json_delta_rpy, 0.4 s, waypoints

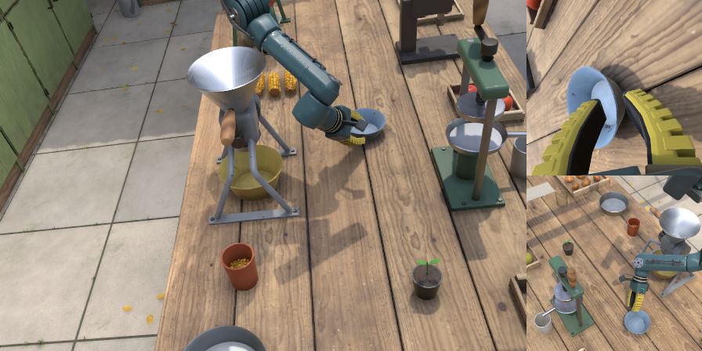R 231 -91 769, 53 45 -72, -13 -80 -59, 25. Base. Camera 133 -1174 1653, -13 73 -67, 99 2 -16

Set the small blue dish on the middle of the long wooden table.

{"arm": {"position": {"x": 2.9, "y": 9.5, "z": -20.1}, "rotation": {"roll": 0.0, "pitch": 0.2, "yaw": -0.2}, "grip": 0.26}}
